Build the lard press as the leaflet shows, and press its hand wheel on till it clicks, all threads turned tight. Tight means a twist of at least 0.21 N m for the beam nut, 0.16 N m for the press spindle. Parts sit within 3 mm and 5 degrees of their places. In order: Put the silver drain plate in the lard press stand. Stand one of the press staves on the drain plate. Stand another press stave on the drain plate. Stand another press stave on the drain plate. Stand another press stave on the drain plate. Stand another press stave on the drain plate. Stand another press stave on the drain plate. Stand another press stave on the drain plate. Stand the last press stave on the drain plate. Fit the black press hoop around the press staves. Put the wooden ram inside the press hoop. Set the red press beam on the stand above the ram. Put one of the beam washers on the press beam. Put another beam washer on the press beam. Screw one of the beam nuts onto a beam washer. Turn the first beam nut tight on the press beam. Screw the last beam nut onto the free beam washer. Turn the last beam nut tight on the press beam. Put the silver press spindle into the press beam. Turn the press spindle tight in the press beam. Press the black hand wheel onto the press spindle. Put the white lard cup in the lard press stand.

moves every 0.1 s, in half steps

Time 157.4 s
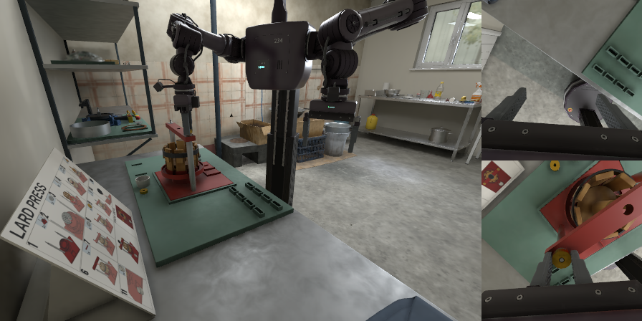C521 R453547441500600500511500599028e438455511 L561548401500600500412500548110e618455442

R498500504500618500500e506502494
R498500504500616500500e508502492
R498500504500616500500e506502494
R498500506500618500500e504506494
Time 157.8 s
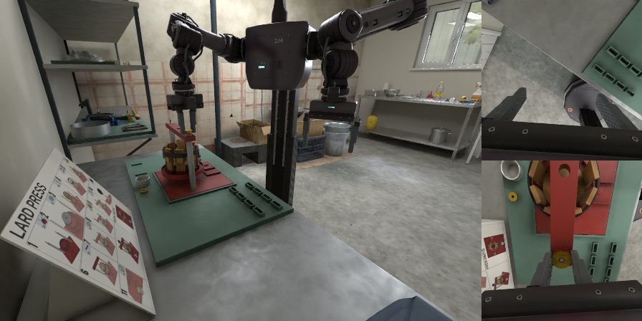C521 R453547441500600500585500553028e438455511 L561548401500600500412500548110e618455442

R498500506500618500500e504506494
R498500506500616500500e506506492
R498500506500616500500e508502492
R498500506500616500500
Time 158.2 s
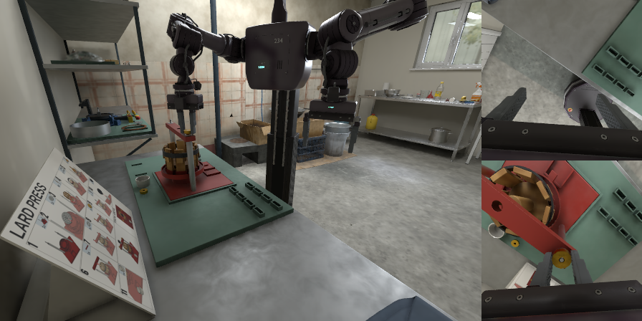C521 R453547441500600500594500467028e438455511 L561548401500600500412500548110e618455442

R498500506500588500500e502514494
R500500506500542500500
hold
hold
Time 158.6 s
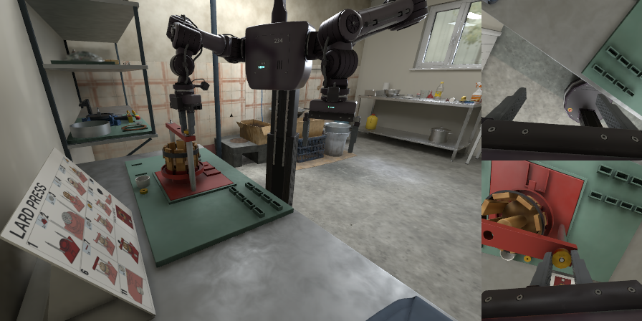C521 R453547441500600500580500440028e437456512 L560548401500600500412500548110e618455442

R500500506500500500510
R500500506500500500508
hold
hold
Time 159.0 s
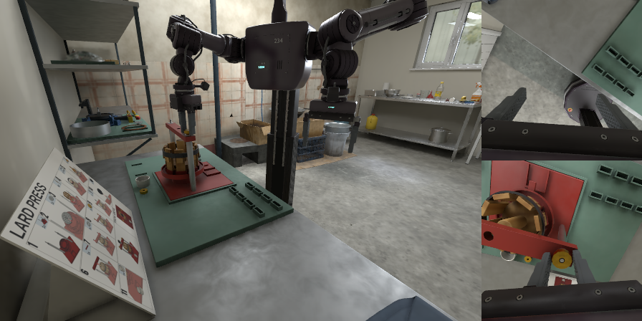C521 R453547441500600500580500440038e437456512 L561548401500600500412500548110e618455442

R500498504
hold
R500498502500490500500
R498498502500450500500
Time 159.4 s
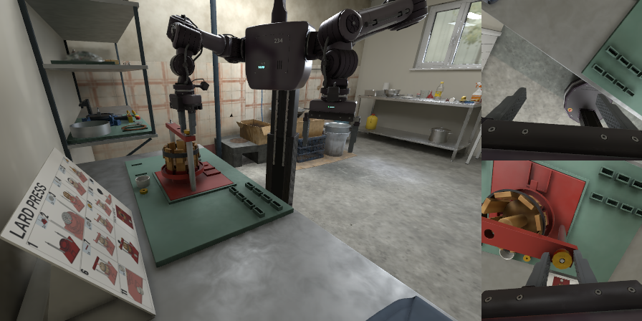C521 R453547441500600500585500447036e437456511 L561548401500600500412500548110e618455442

R498498502500406500500
R500498504500386500500e516476491
R502500506500384500500
R500498504500386500500e518476491
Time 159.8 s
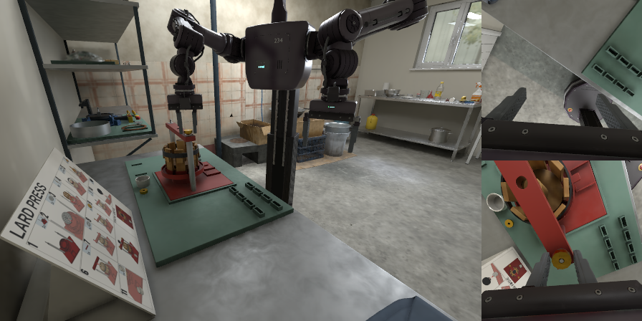C521 R453547442500600500596500529036e439451511 L561548401500600500412500548110e618455442

R498498504500386500500
R498498502500384500500
R500498502500384500500e512492493
R500498504500384498500e506502494
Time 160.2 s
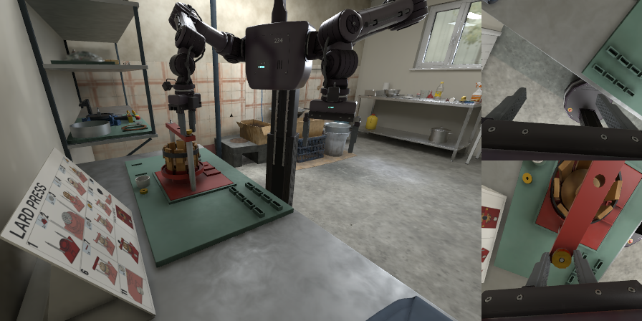C521 R453547441500600500537500593036e442447510 L561548401500600500412500548110e618455442

R498500504500384500500e502506496
R498500504500384500500e504506494
R500500504500384500500e504506494
R500498504500384500500e504504496
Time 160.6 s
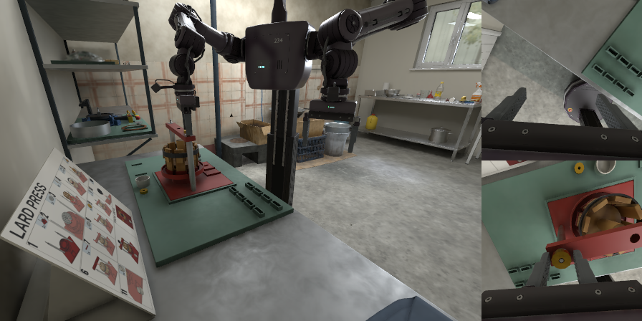C521 R453547441500600500451500587036e442447510 L560548401500600500412500548110e618455442

R500498504500384500500e504504496
R498498504500384500500e504504494
R498498504500384500500e506500494
R498500504500384498500e506502494
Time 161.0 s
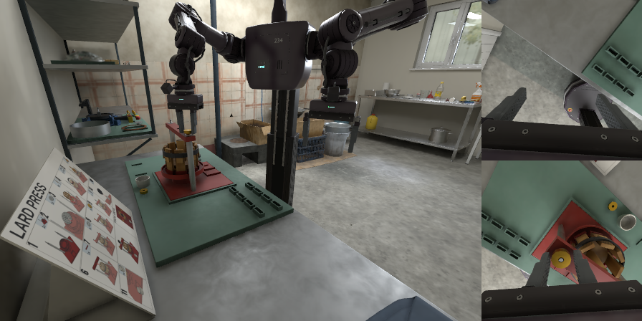C521 R453547441500600500401500516036e442447510 L561548401500600500412500548110e618455442

R500500504500384498500e504506494
R500498502498384500500e502506496
R500498502498384500500e504504494
R500498504500384500500e504504494
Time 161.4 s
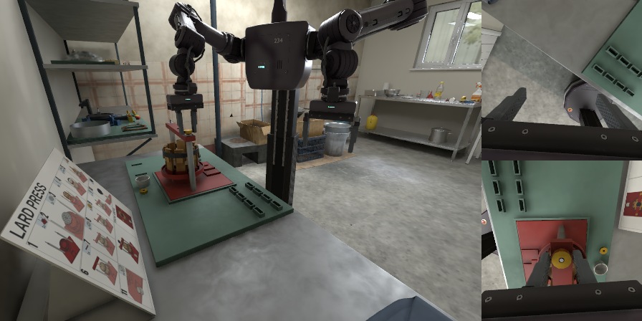C521 R453547441500600500426500433036e442447511 L561548401500600500412500548110e618455442

R500500504500392500464e506504494
R498500504500434500500
R498498504500478500500
hold
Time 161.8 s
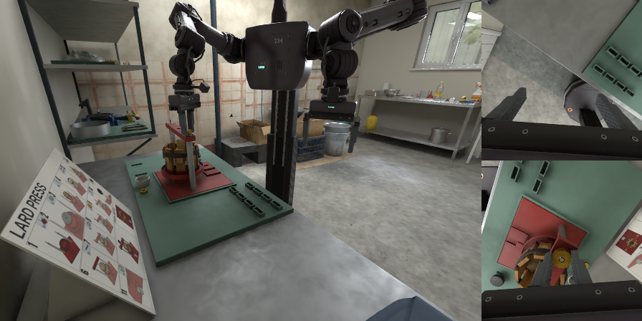C521 R453547441500600500458500409027e442446511 L561548401500600500412500548110e618455442

hold
hold
R500498504500508500500
R500498504500548500500
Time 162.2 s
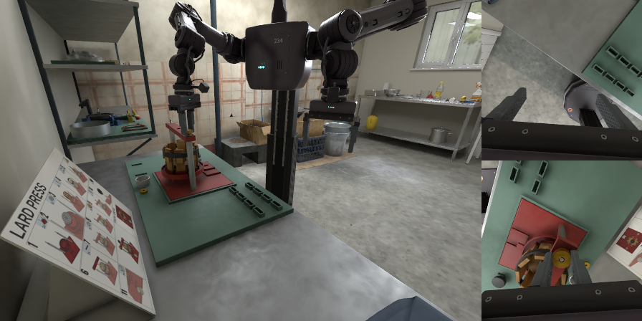C521 R453547441500600500452500413027e442446511 L561548401500600500412500548110e618455442

R500500504500590500500
R500500504500608500500
R500500504500610500500
R500500502500610500500
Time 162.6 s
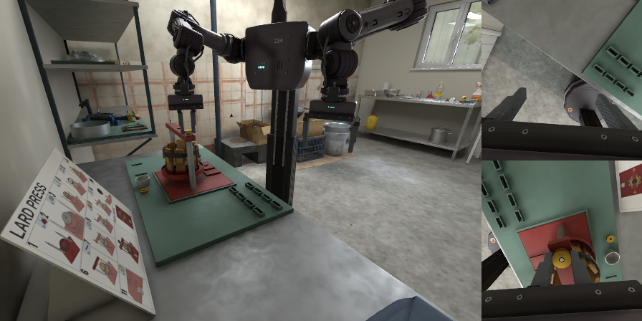C521 R453547442500600500403500475027e439452511 L561548401500600500412500548110e618455442

R500498502500612500500
R500498502500612500500e500512496
R498498502500610500500e504502496
R498500502500610500500e504498498
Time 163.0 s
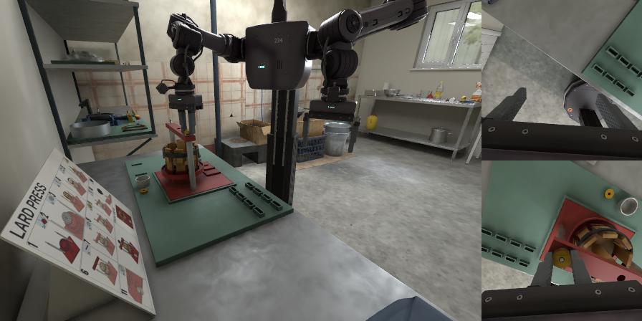C521 R453547441500600500418500557027e438455511 L561548401500600500412500548110e618455442

R498500502500612500500e506498496
R498500502500612500500
R498500504500612500500e504502496
R498500504500612500500
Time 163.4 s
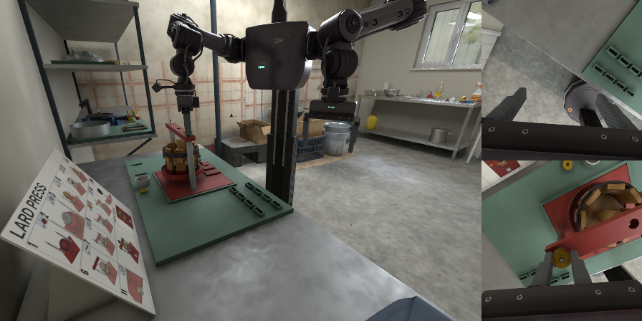C521 R454547441500600500490500599027e438455511 L561548401500600500412500548110e618455442

R496500504500610502500e504502496
R496500504500610502500e508496494
R496500504500612502500e506502494
R496500506500612502500e506502494
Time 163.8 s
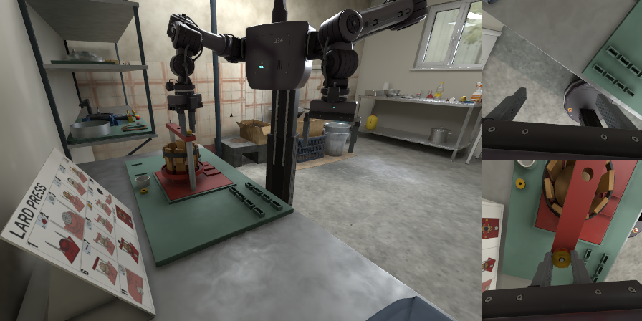C521 R453547441500600500569500573027e438455511 L561548401500600500412500548110e618455442

R498498506500612500500e506500494
R498498506500610500500e506500494
R498498506500610500500e506506492
R498498506500612500500e506506492
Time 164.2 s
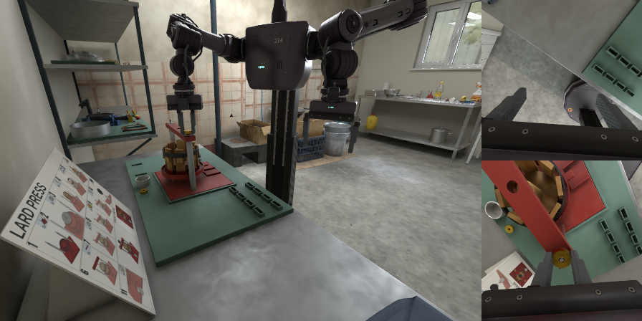C521 R453547441500600500600500496027e438455511 L561548401500600500412500548110e618455442

R498500506500612500500
R500500506500610500500e500522494
R500500506500602500500
R500498506500564500500
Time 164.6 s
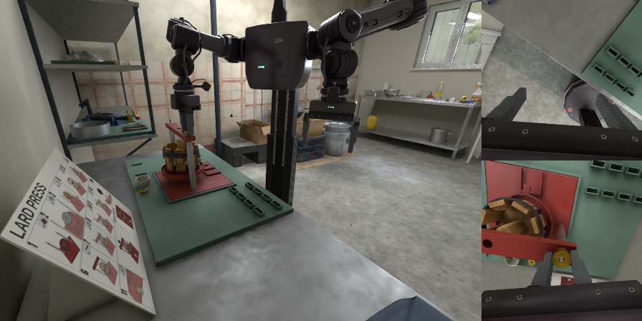C521 R453547441500600500568500427027e436459512 L560548401500600500412500548110e618455442

R500498506500522500500
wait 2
R500498506500498500510
R500498506500498500509
hold
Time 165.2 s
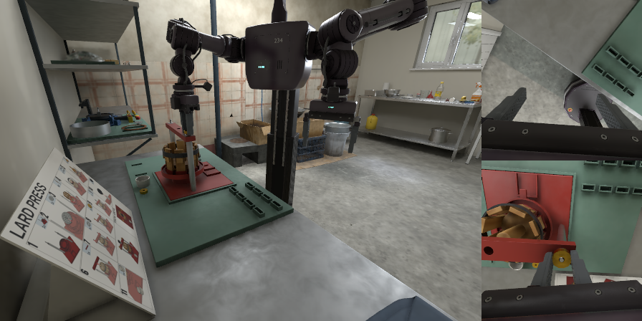C521 R453547441500600500565500424027e436460512 L561548401500600500412500548110e619455442

hold
hold
hold
R500500502500492500500
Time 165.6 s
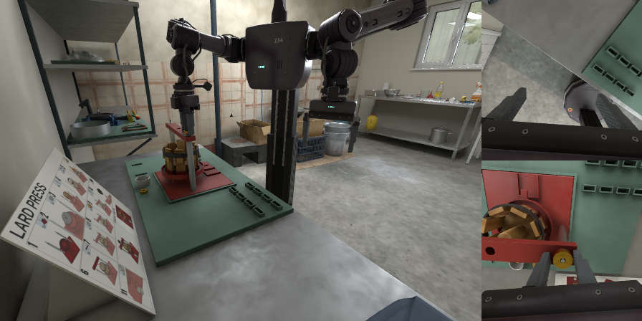C521 R453547442500600500566500425036e436459512 L561548401500600500412500548110e618455442

R500500502500452500500e512490489
R500498502500410500500
R500498504500392500500
R500498504500390500500e516476491
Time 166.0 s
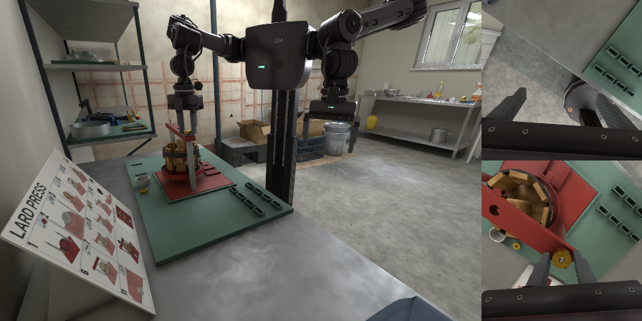C521 R453547441500600500598500482036e437456511 L561548401500600500412500548110e618455442

R498500506500390500500
R498498504500388500500
R500498504500388500500e518476491
R500498504500390500500
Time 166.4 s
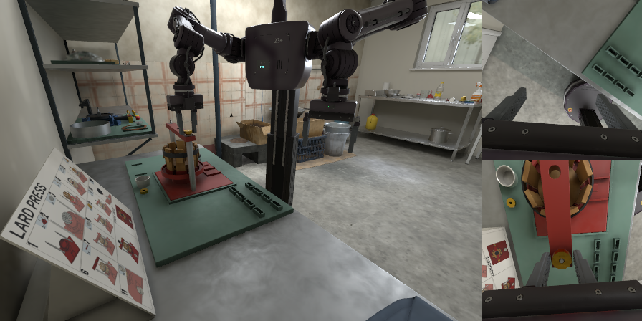C521 R453547441500600500578500563036e440450511 L561548401500600500412500548110e618455442

R500498504500390500500e512490493
R500498502500388500500e506504494
R498500504500388500500
R498500504500390500500e504502496
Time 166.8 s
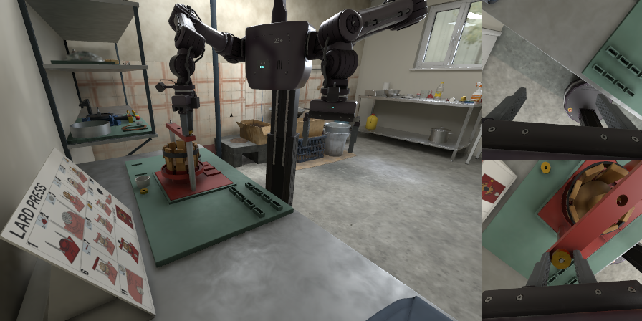C521 R453547441500600500504500600036e442448510 L561548401500600500412500548110e618455442

R498498504500390500500e500510496
R498498504500390500500
R500500504500390500500e506502494
R502498502500388498500e500510496
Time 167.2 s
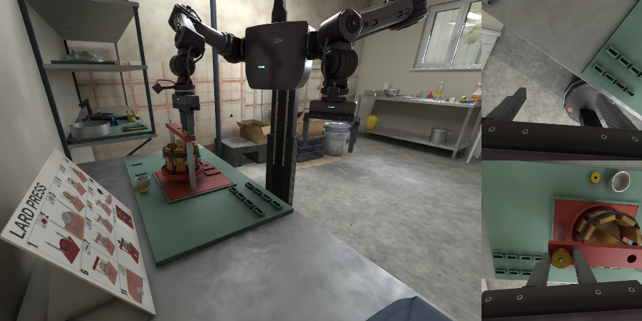C521 R453547441500600500427500569036e441448511 L561548401500600500412500548110e618455442

R498498504500388498500e502506496
R498500504500388500500e506500496
R500500504500390500500e506504494
R500498504500390500500e506502494
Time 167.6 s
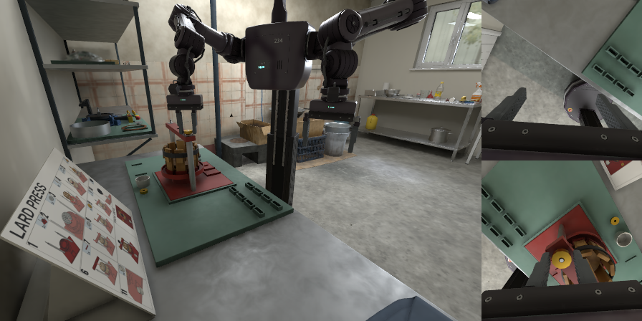C521 R453547441500600500401500490036e441448510 L561548401500600500412500548110e618455442

R498498504500390500500e504502496
R500498502498396500493e502508494
R500498502500436500500
hold
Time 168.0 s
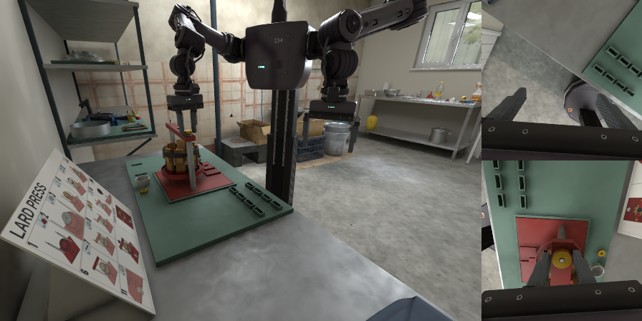C521 R453547441499600500424500435029e441448510 L561548401500600500412500548110e618455442

R498500504500498500500
R500500504500500498493
hold
R498498504498508500500
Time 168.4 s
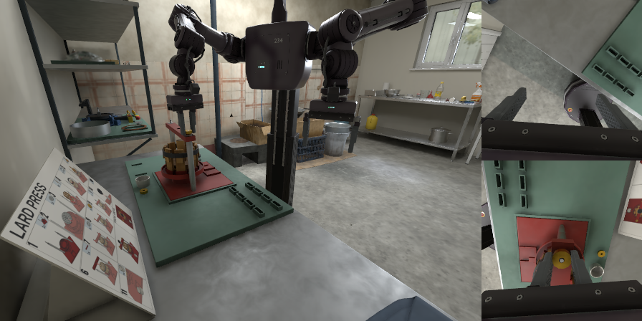C521 R453547441500600500424500435027e441448510 L561548401500600500412500548110e618455442

R500498504500546500500
R500498504500588500493
R500498504498604500500
R500498504498608500500
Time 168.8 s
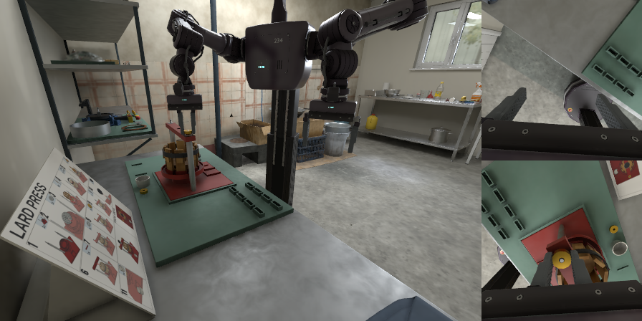C521 R453547441500600500400500495027e439452511 L560548401500600500412500548110e618455442

R498498504500608500500
R498498504500608500500e502514494
R498498504500608500500e506502494
R498498504500608500500e506502494
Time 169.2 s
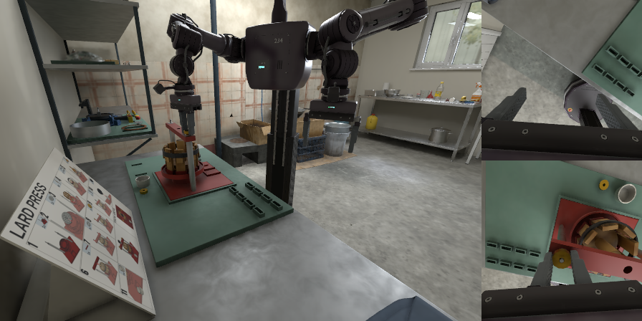C521 R453547441500600500429500571027e438455511 L561548401500600500412500548110e619455442

R498498504500608500500e506500494
R498498504500608502500e506502494
R498498504500610502500e506504494
R498498504500608500500e504508494
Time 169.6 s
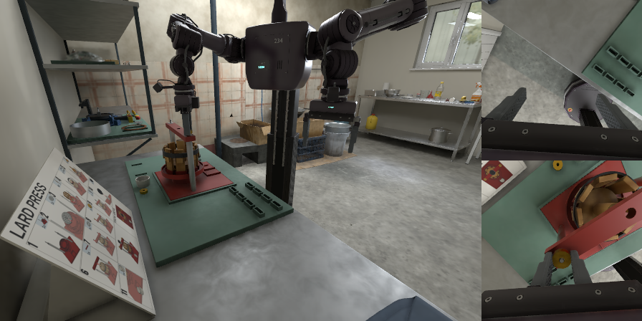C521 R453547441500600500505500600027e438455511 L561548401500600500412500548110e618455442

R498498504500608500500e506500494
R498498504500608500500e508500492
R498498504500608500500e508502492
R498498504500610500500e508500492
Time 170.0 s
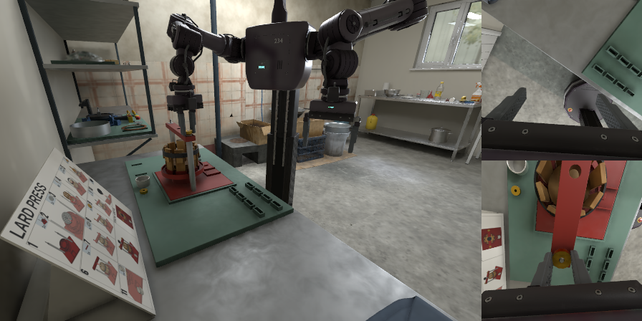C521 R453547441500600500578500563027e438455511 L561548401500600500412500548110e618455442

R498498506500608500500e506504492
R498498506500608500500e506504492
R498498506500608500500e506506492
R498498506500600500500e508500492
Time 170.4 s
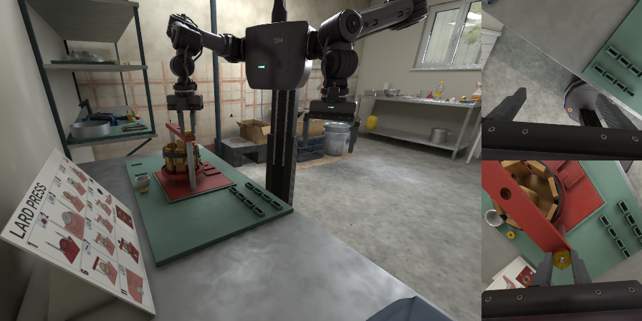C521 R453547441500600500599500487027e437455512 L561548401500600500412500548110e618455442

R498498506500564500500
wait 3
R498498502500504500510
hold
hold
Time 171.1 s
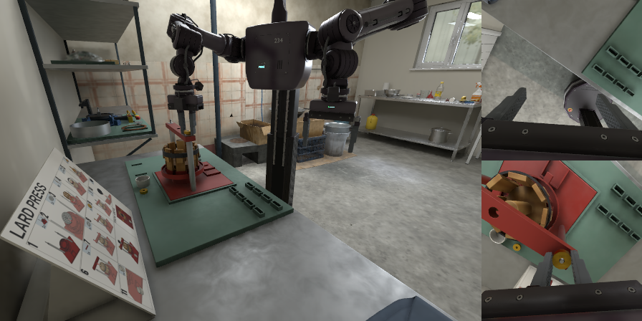C521 R453547441500600500595500470027e438455511 L561548401500600500412500548110e618455442

hold
hold
R500500504
R502490504
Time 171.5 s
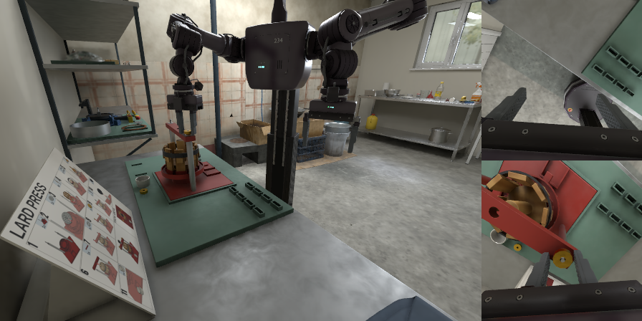C521 R453547441500600500595500468037e438455511 L560548401500600500412500548110e618455442

R502470504
R500460504500500500504e510474500
R500464506e512474497
R500476504e510484496
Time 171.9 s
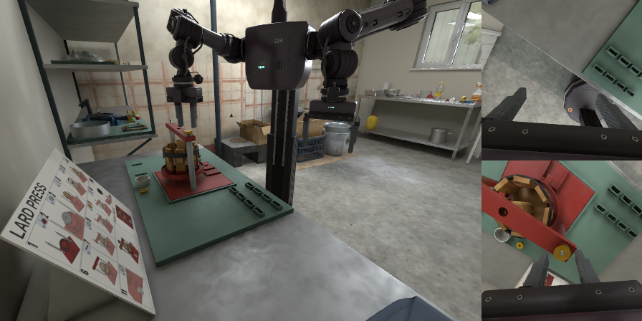C521 R453540441500600500595500468041e438450512 L561548401500600500412500548110e618455442

R500490504
hold
hold
hold
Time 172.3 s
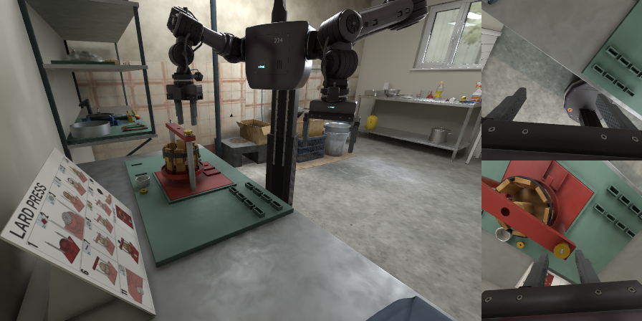C521 R453539441500600500595500468041e439449512 L560548401500600500412500548110e618455442

B503504505
B510514519
B518526536
B523535547
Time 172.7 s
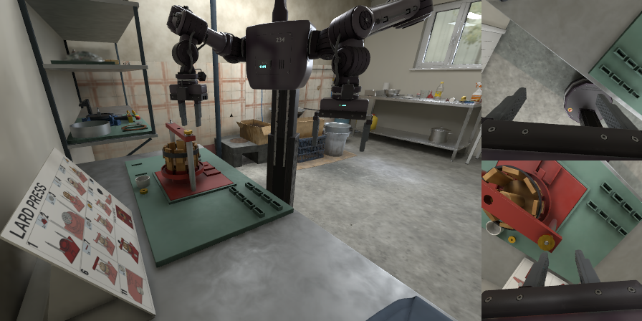C521 R461539432501600499596499474041e444449500 L570547398501600499410501543110e627455439

B525536549
B521530541
B513518525
hold
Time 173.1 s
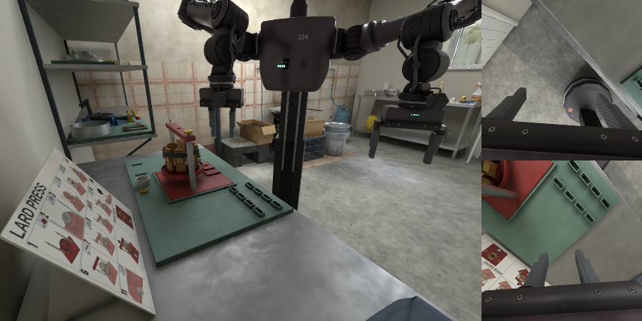C521 R489540403499600501599501486041e459449473 L601550383499600501405498531110e649455436

hold
hold
R498500500
R515504485
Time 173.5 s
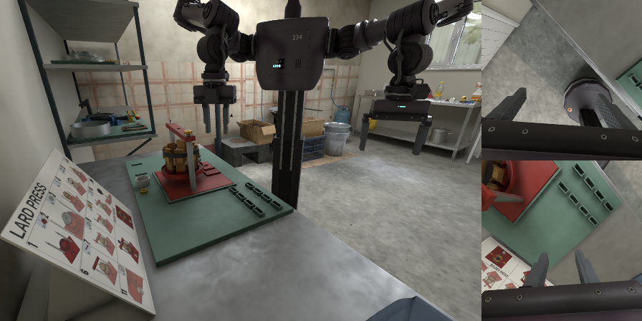C521 R483539410501600499599499485041e458449475 L595546389500600499405501532110e647455437

hold
hold
hold
hold
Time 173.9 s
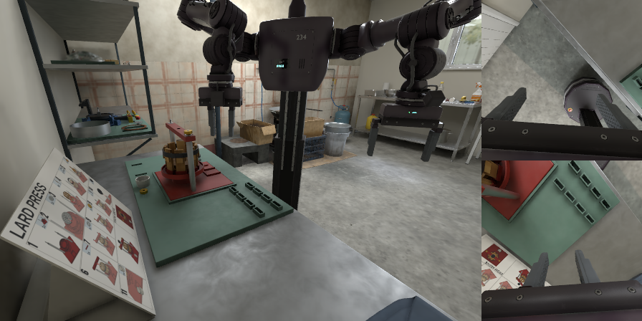C521 R487539406499600500599501486041e459449474 L599549385500600501405499531110e648455436

hold
R487472517500480500500
R477450527500454500500e493450526 L504502498
R458456544500428500500e480442545
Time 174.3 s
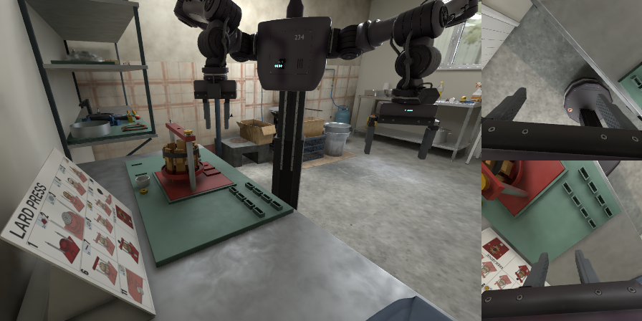C521 R482534410500600500600500503041e457444478 L598548386500600500405500531110e648455436

R443476559500408500500e462468552
R435494561500400500500
R429506557500398500500
R428516553500396500500
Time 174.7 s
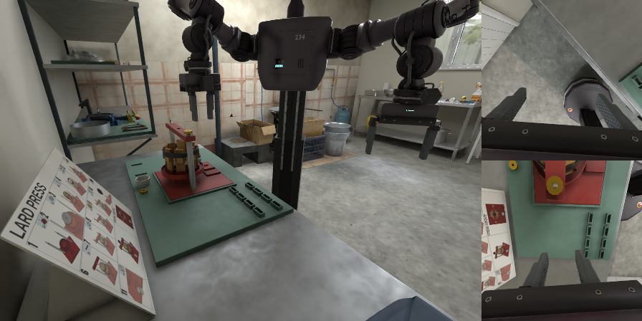C521 R469531422500600499572501570041e447438491 L598548386500600500405500531110e648455436

R432522547500396500500e462516542
R432526543500398500500e460530540
R430532543500398502500e468528536
R428536539500398502500e473526529 L500498504
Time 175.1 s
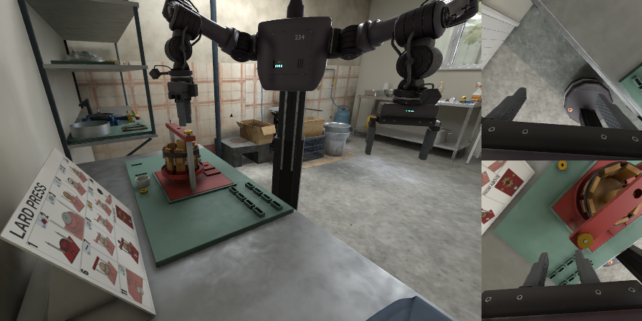C521 R453538431500600499501501600041e438442501 L598548386500600500405500531110e648455436

R429538533500400500500e479524523
R427546529500402500500e481532517
R427550525498402500500e481542513
R425556521498402500500e484542507
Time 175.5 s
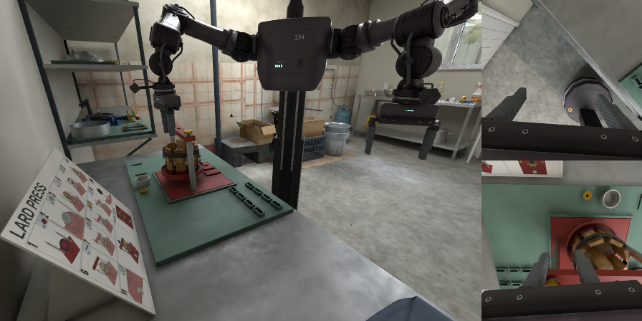C521 R436548437501600500432501573041e433450507 L598548386500600500405500531110e648455436

R423562522498400502500e488544501
R423572518498400502500e490560492
R423582514498400502500e493568486
R426592511500408502500e501572474
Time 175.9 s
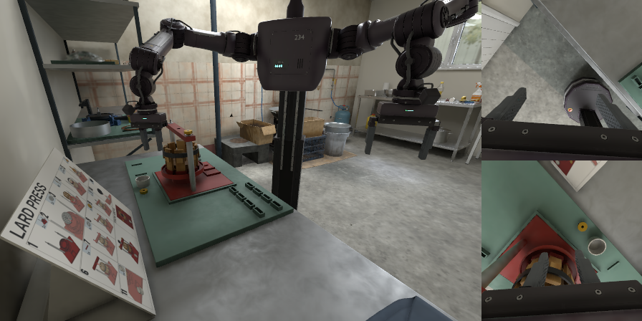C521 R419565440501600500400501505041e430462507 L598548386500600500405500531110e648455436

R434600505500418502500e510578461
R446608502498432500500e520578455
R460610502498446500500
R476598501498466500500
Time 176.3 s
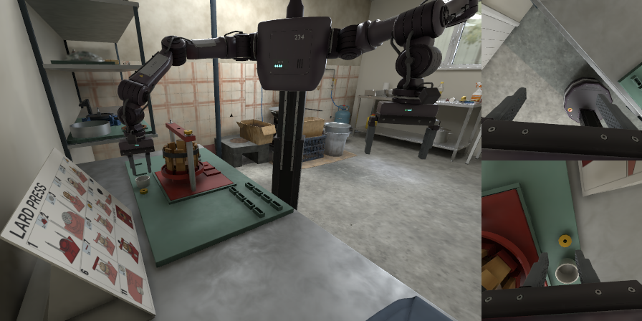C521 R405589441501600500411501455041e434478499 L598548386500600500405500531110e648455436

R490580500498482502500
R500546498498492502500
R504516500
hold
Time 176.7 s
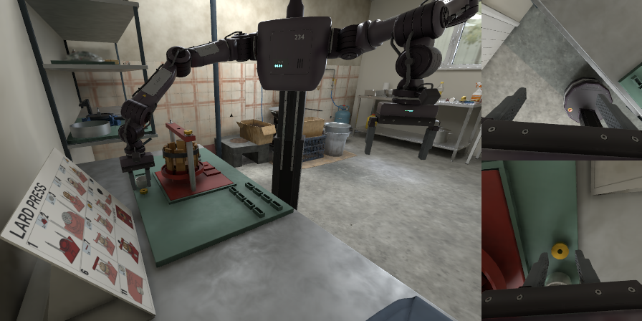C521 R404601441500600500415500447041e438487494 L598548386500600500405500531110e648455436

hold
hold
hold
hold
R506496500
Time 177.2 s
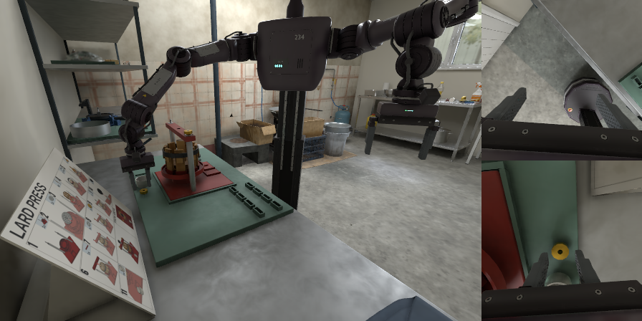C521 R404601441500600500415500447041e438487494 L598548386500600500405500531110e648455436

R506496500
hold
hold
R504520502
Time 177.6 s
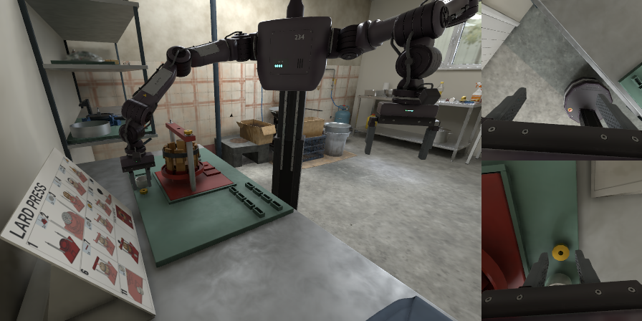C521 R404600440500600500415500447041e438486493 L598548386500600500405500531110e648455436

R506538502500502500460
R506526504
hold
R502498504
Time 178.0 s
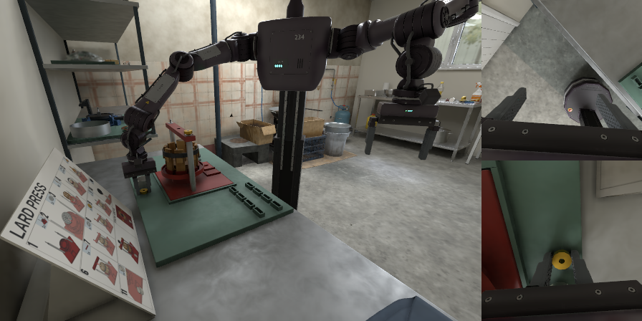C521 R405606440500600500415500448029e441491491 L598548386500600500405500531110e648455436

hold
hold
R502492504
R504462502500498500500
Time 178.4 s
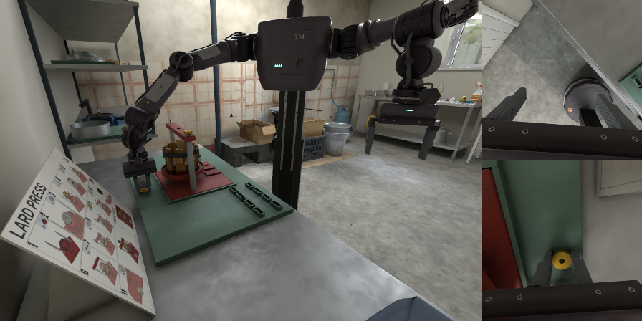C521 R405606440500600500415500448028e441491492 L598548386500600500405500531110e648455436

R508426500500496500500
R522398497500490500500
R538386492500484500500
R551386484502476500500
